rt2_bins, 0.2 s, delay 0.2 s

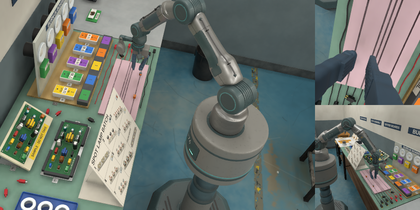R 332 -532 97, 0 0 -100, 93 -36 0, 22. Base. Camera 771 1005 1523, -25 -64 -73, -96 22 15

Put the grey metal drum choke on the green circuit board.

0 125 127 118 128 128 128 194 128 128 128
